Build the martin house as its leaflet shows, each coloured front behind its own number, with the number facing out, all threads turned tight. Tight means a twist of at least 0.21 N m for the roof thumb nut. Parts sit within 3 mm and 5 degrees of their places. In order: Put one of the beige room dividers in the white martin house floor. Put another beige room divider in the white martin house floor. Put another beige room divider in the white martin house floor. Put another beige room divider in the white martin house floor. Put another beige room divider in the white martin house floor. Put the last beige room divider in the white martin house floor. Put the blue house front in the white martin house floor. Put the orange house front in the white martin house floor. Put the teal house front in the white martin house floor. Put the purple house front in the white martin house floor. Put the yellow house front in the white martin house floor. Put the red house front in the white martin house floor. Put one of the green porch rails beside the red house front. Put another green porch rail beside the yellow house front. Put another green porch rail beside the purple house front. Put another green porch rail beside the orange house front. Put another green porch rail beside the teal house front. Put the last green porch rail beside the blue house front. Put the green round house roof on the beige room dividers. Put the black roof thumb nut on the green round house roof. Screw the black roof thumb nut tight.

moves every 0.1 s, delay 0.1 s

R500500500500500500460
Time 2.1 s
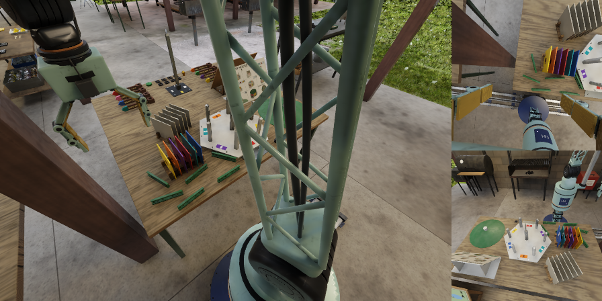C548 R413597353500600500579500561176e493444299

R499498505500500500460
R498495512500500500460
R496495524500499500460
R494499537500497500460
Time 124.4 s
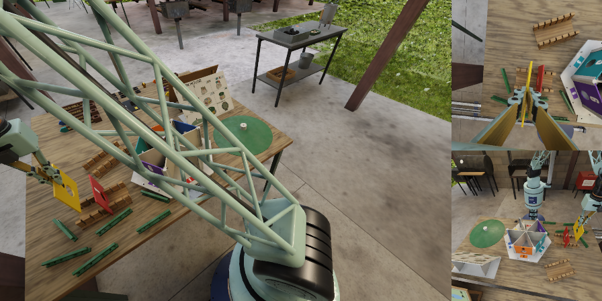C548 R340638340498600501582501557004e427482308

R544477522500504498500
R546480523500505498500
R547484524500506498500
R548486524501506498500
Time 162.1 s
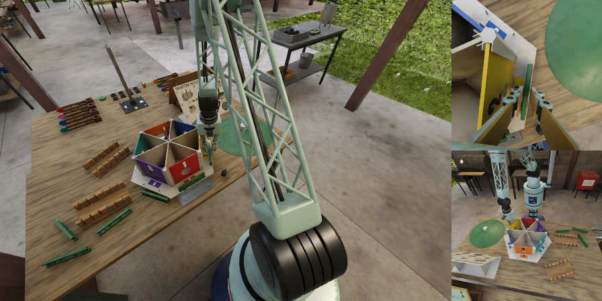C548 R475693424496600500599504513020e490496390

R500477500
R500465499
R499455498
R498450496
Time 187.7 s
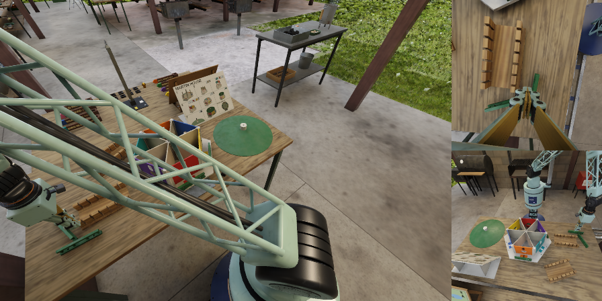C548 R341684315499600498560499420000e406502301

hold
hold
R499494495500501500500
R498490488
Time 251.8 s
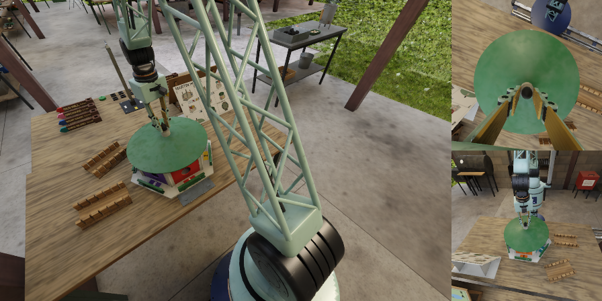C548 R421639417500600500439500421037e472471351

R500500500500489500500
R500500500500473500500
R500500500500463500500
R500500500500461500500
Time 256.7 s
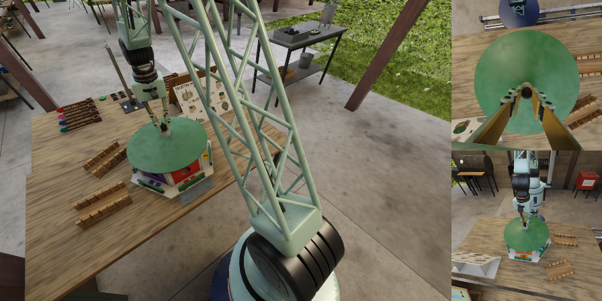C548 R421639417500600500408500462027e472471351

R500500500500529500500
R500500500500538500500
R500500500500540500500
R500500500500539500500
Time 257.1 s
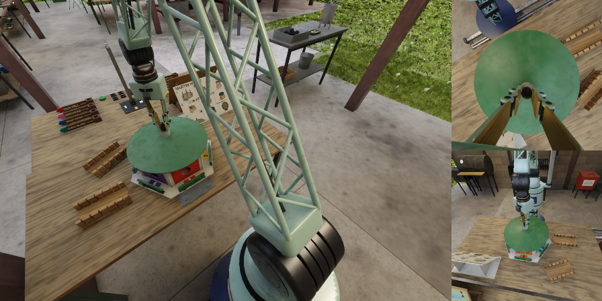C548 R421639417500600500400500507027e472471351

R500500500500539500500
R500500500500539500500
R500500500500539500500
R499500500500539500500
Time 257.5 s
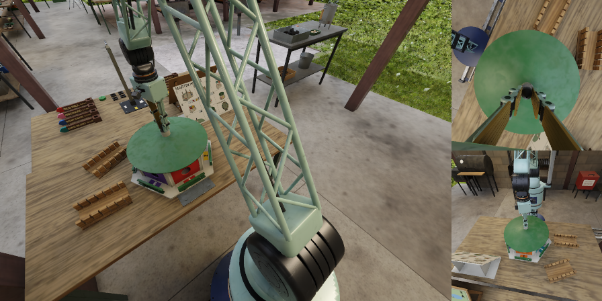C548 R421639417500600500422500562027e472471351

R499500500500540500500
R499500500500540500500
R499500500500539500500
R499500500500539500500
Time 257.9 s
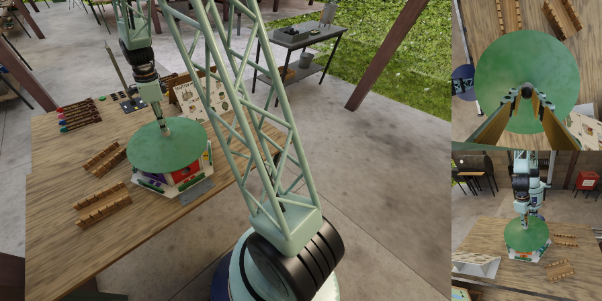C548 R421639417500600500472500596027e472471351

R499500500500539500500
R499500500500539500500
R499500500500539500500
R499500501500540500500
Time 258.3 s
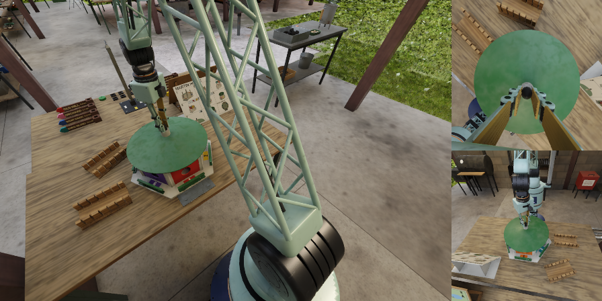C548 R421639417500600500531500595027e472471351

R499500501500539500500
R499500501500539500500
R499500501500540500500
R499500501500539500500
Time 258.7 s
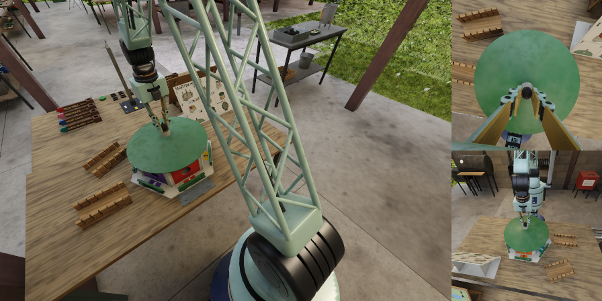C548 R421639417500600500580500560027e472471351

R499500501500539500500
R499500501500539500500
R499500501500539500500
R500500501500539500500
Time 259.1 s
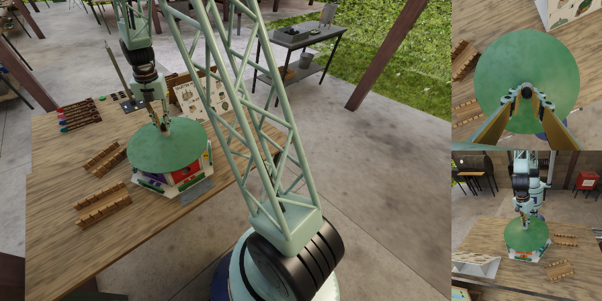C548 R421639417500600500600500503027e472471351

R500500501500539500500
R500500501500540500500
R500500501500540500500
R500500501500539500500
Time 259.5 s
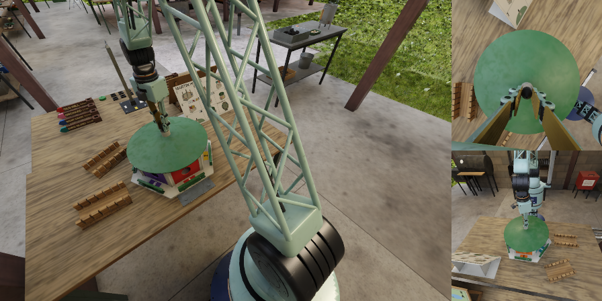C548 R421639417500600500579500439027e472471351

R500500501500539500500
R500500501500539500500
R500500501500539500500
R500500501500539500500
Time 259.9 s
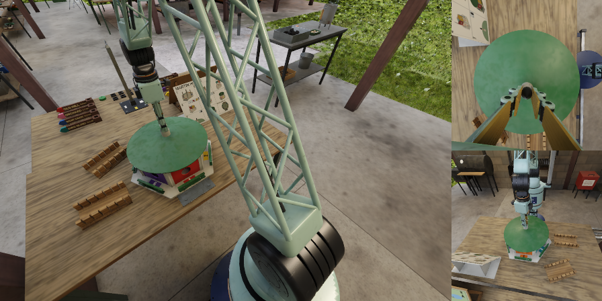C548 R421639417500600500537500407027e472471351

R500500501500540500500
R500500500500540500500
R500500500500539500500
R500500500499539500500
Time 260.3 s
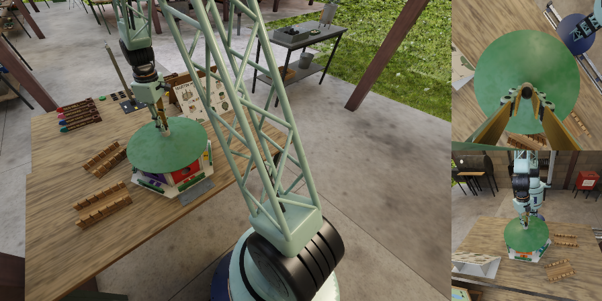C548 R421639417500600500477500403027e472471351

R500500500499537500500
R500500500500522500500
R500500500500507500500
hold
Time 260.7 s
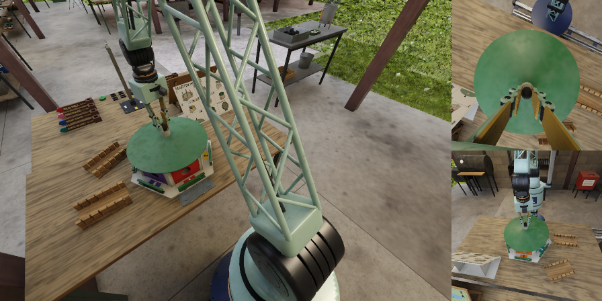C548 R421639417500600500439500421027e472471351

hold
R500500500500500500510
hold
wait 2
R500500500500497500500
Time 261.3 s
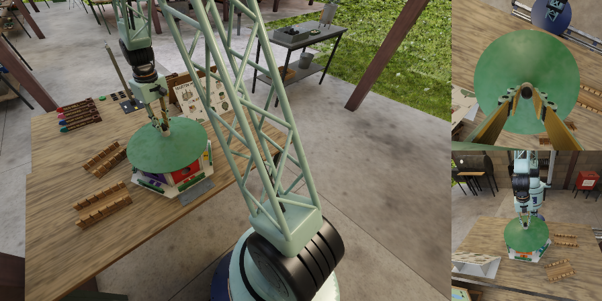C548 R421639417500600500439500421038e472471351

R500500500500483500500
R500500500500468500500
R500500500500462500500
R500500500500461500500
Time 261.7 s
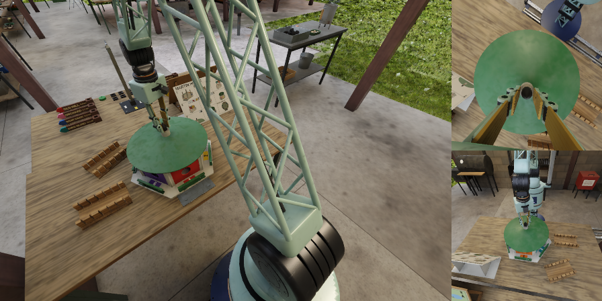C548 R421639417500600500461500408037e472471351

R500500500500460500500
R500500500500460500500
R500500500500461500500
R500500500500461500500
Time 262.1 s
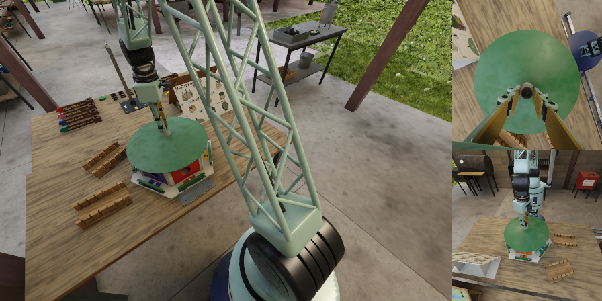C548 R421639417500600500521500402037e472471351

R500500500500461500500
R500500500500461500500
R500500500500461500500
R500500500500461500500
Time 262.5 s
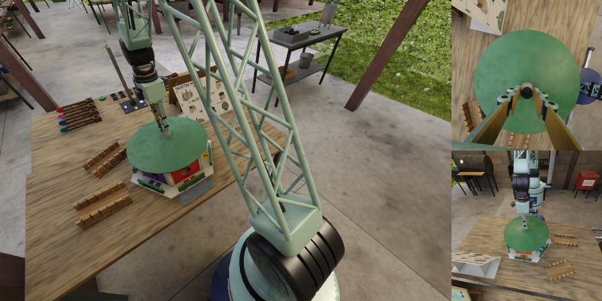C548 R421639417500600500573500432037e472471351

R500500500500461500500
R500500500500461500500
R500500500500461499500
R500500500500461500500
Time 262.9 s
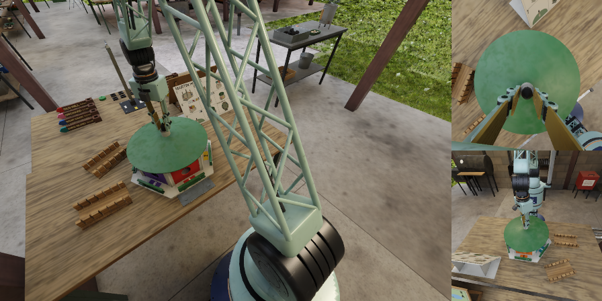C548 R421639417500600500599500486037e472471351

R500500500500460500500
R501500500500460500500
R500500500500461500500
R500500500500461500500
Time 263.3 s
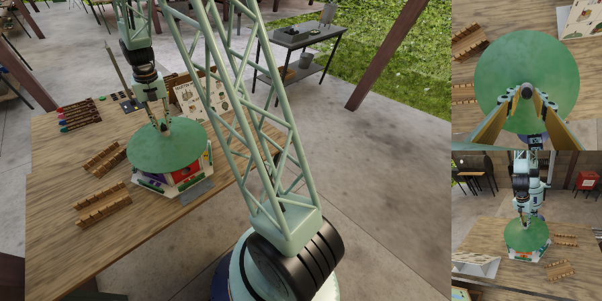C548 R421639417500600500589500546038e472471351

R500500500500461500500
R500500500500461500500
R500500500500461500500
R500500500500461500500
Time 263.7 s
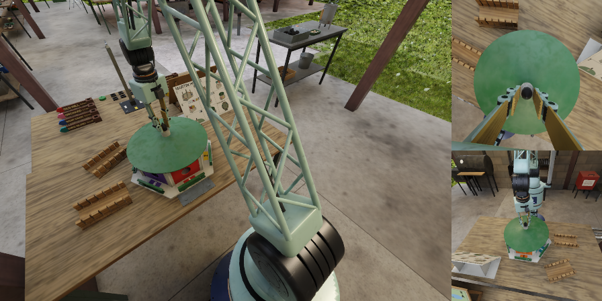C548 R421639417500600500547500588037e472471351

R500500500500461500500
R500500500500461500500
R500500500500461500500
R500500500500461500500
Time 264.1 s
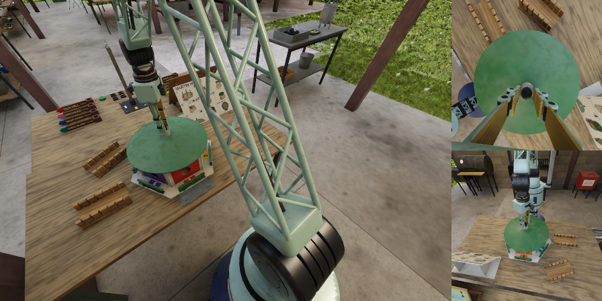C548 R421639417500600500489500599037e472471351

R500500500500461500500
R500500500500461500500
R500500500500461500500
R500500500500460500500
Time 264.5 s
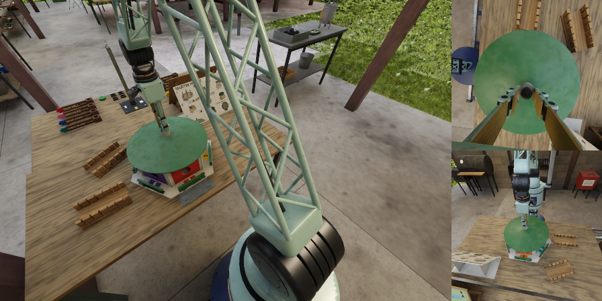C548 R421639417500600500434500575037e472471351

R500500500500460501500
R500500500500461501500
R500500500500461500500
R500500500500461500500
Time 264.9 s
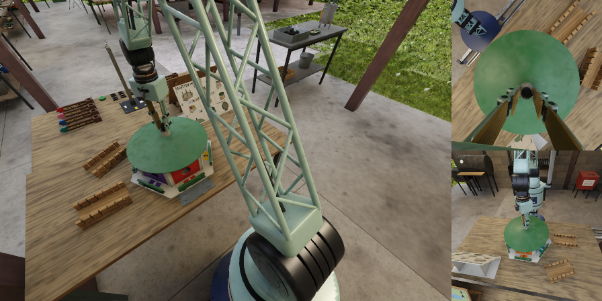C548 R421639417500600500403500523037e472471351

R500500500500461500500
R500500500500466500500
R500500500500481500500
hold
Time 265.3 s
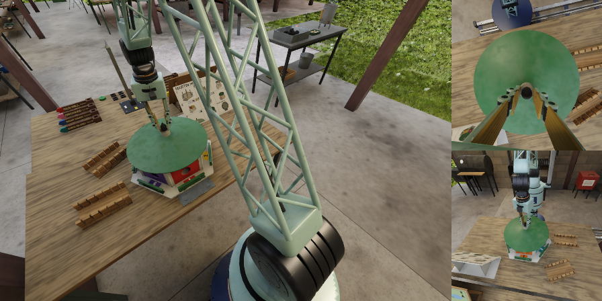C548 R421639417500600500406500466038e472471351

hold
R500500500500501500462
hold
R500500500500500500500
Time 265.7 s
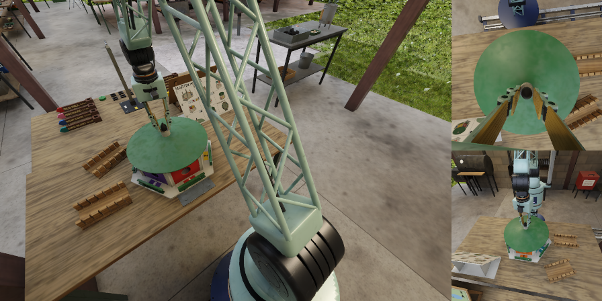C548 R421639417500600500407500462038e472471351

hold
hold
hold
R500500500500505500500
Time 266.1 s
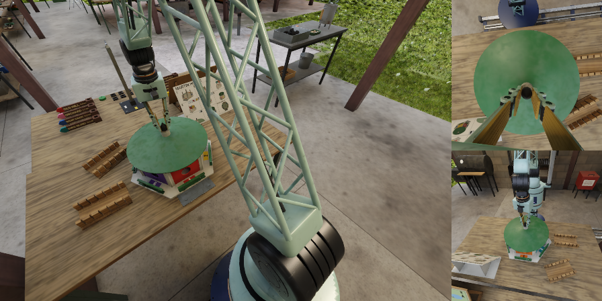C548 R421639417500600500408500462028e472471351

R500500500500520500500
R500501500500534500500
R500501500500539500500
R500501500500539500500
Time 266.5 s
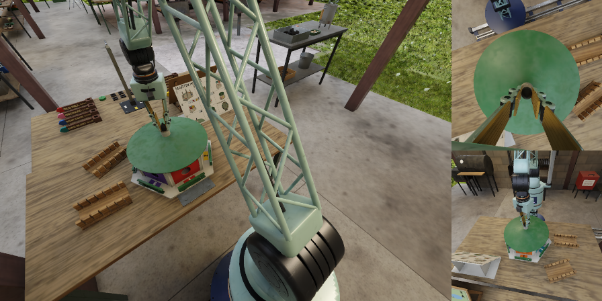C548 R421639417500600500401500490028e472471351

R500501500500539500500
R500501500500539500500
R500501500500539500500
R500501500500540500500
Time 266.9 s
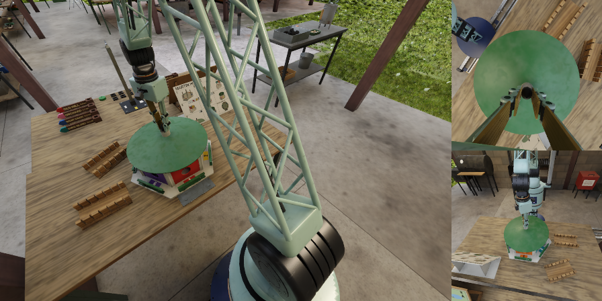C548 R421639417500600500412500548028e472471351

R500501500500540500500
R500501500500539500500
R500501500500539500500
R500501500500539500500
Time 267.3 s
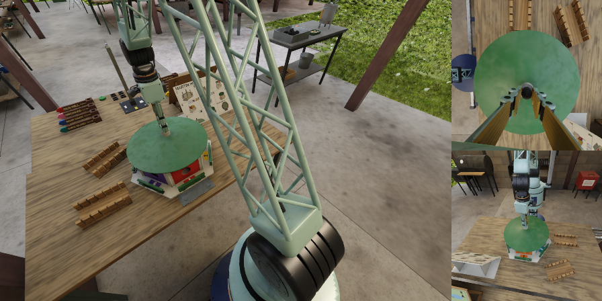C548 R421639417500600500456500590028e472471351

R500501500500539500500
R500501500500539500500
R500501500500540500500
R500501500500540500500
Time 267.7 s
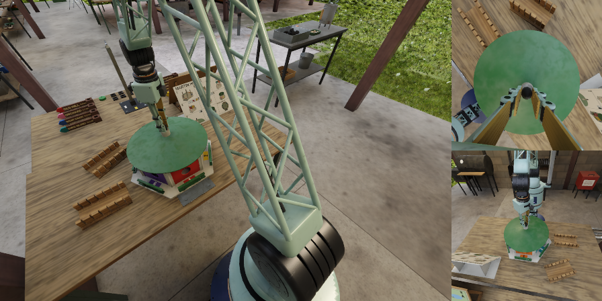C548 R421639417500600500515500599028e472471351

R500501500500539500500
R500501500500539500500
R500501500500539500500
R500501500500539500500
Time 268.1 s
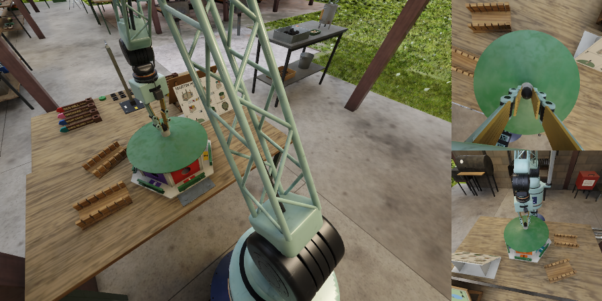C548 R421639417500600500569500572028e472471351

R500501500500540500500
R500501500500539500500
R500501500500539500500
R500501500500539500500
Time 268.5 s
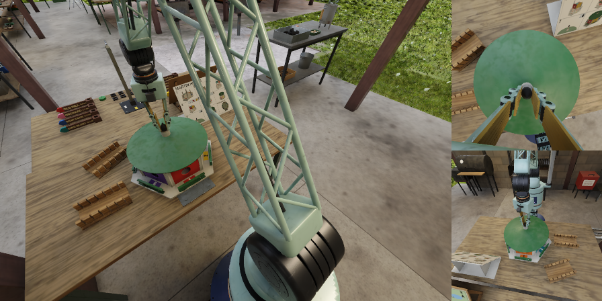C548 R421639417500600500598500520028e472471351

R500501500500539500500
R500501500500540500500
R500501500500540500500
R500501500500539500500
